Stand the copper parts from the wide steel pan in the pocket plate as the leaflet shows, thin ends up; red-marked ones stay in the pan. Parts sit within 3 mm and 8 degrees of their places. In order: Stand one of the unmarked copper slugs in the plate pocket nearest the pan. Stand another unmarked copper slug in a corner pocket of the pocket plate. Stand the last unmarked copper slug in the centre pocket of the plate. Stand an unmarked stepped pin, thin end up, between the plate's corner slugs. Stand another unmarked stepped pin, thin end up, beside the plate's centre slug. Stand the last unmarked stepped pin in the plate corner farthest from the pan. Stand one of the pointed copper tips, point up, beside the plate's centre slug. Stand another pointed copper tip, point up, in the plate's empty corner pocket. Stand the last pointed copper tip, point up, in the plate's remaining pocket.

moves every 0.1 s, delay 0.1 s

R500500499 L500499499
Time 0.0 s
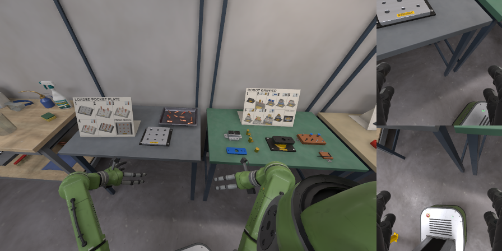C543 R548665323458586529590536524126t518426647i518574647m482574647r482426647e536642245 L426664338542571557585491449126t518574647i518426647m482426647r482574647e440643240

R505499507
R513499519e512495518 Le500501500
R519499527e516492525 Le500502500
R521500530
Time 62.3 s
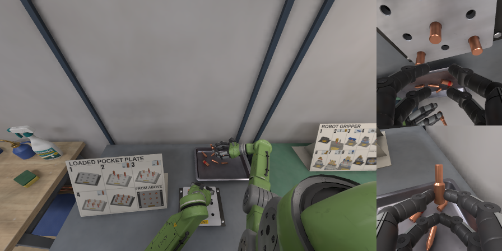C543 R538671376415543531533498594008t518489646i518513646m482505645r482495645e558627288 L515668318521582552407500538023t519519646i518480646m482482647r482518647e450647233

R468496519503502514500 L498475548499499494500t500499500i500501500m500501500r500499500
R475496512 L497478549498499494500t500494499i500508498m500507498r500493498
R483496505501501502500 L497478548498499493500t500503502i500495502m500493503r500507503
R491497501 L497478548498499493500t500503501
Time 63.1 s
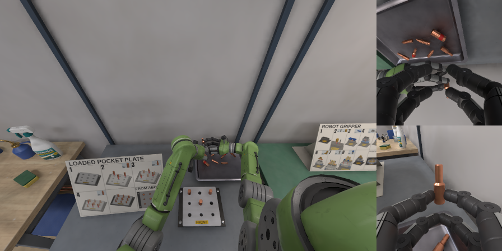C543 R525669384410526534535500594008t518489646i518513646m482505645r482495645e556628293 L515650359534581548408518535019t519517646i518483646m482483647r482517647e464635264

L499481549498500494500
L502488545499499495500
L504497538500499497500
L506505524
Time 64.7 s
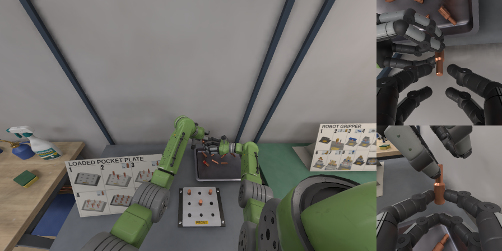C543 R525669383410526534535500594008t518489646i518513646m482505645r482495645e556628293 L520654387541579545410527534019t519517646i518483646m482483647r482517647e468620287

L502503500m500506500r500495500
L501502499t500495500i500504500m500506500r500495500
Lt500495500i500504500m500506500r500495500
Lt499500500i500504500m500506500r500495500
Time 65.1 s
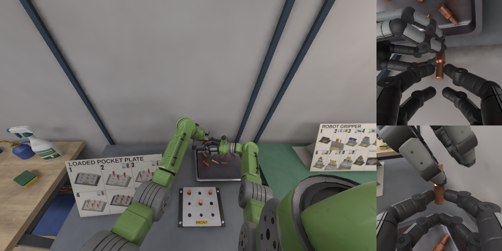C543 R525669383410526534535500594008t518489646i518513646m482505645r482495645e556629293 L521655388542579545410528534009t519512647i518487646m482489647r482512647e469620288

Lt500501500i500505500m500506500r500495500
Li500499500r500495500
Lt500490496i500509496m500510495r500490495
Lt500482492i500519490m500520488r500480488
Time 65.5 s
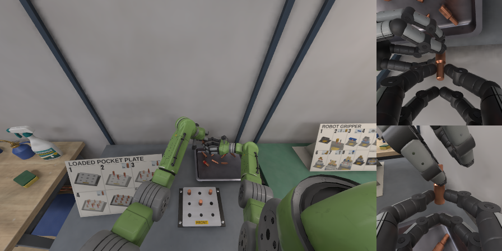C543 R525669383410526534535500594008t518489646i518513646m482505645r482495645e556629293 L521655388542579545410528534008t518513647i518489647m482494648r482507647e469620288

Lt500478489i500528485m500527482r500473483
Rt500515493i500478490m500481489r500519489 Lt500480490i500528485r500474484
Rt500505498i500492497m500493497r500507497 Li500528484
R500499499t500499500i500501500m500501500r500499500
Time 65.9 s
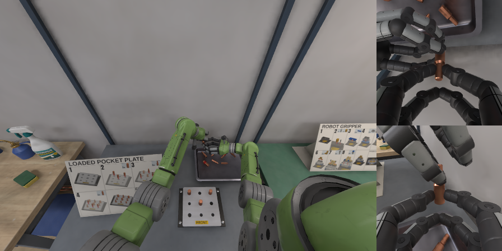C543 R525669383410526534535500594008t518488646i518513646m482505645r482495645e556629293 L521655388542579545410528534003t518509646i518490646m482496646r482506646e469620288

Rt500499500i500501500m500501500r500499500
Rt500499500i500501500m500501500r500499500
Rt500498500i500502500m500502500r500498500
R500498498t500494500i500505500m500507500r500493500 L498498499
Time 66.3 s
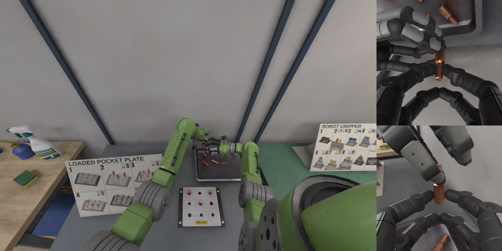C543 R525669383410526534535500594013t518486647i518515647m482507646r482492646e556628293 L521655388542579545410528534003t518509646i518490646m482496646r482506646e469620288

R505497496t500492500i500508500m500512501r500489501 L493498500
R511497494500500499500t500495500i500505500r500490501 L487498500
R516500491495501493500t500499500i500501500r500493501 L482499490
R517505489490502487500t500503500i500497500m500501500r500499500 L480500476501501501500e489523482
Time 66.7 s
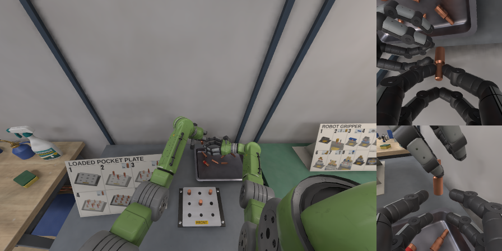C543 R528669382410528534535500593026t518479647i518522647m482518647r482482647e557628292 L518655389541579545410528534003t518509646i518490646m482496646r482506646e467620288

R511508489485503479500t500504499i500494498m500494498r500506498 L486502459502502503500
R502508492482504474500t500502500i500498500m500499500r500501500 L494504448503503505500
R497506495481505471500 L501505444503504506500
R495507497481506470500 L502506444503504507500
